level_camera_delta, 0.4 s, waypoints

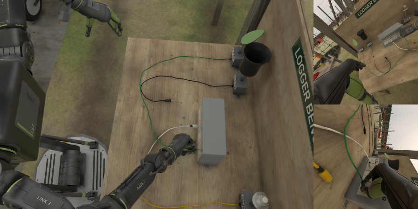R 151 1007 310, 75 66 -7, 11 -2 99, 1, tips 15 36 125, 16 58 127, 6 45 63, -10 42 56, -22 42 51. L -192 728 665, 0 100 0, -100 0 -8, 96, tips 15 12 123, 21 -106 124, 4 -106 125, -13 -107 122, -28 -104 102. Base. Camera 1074, 1 89 45, 100 -1 0

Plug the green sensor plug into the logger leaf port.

R503500499500500500499t503533485i507467483m500500500r500500500l500500500 L501500500500500500500 B500500500
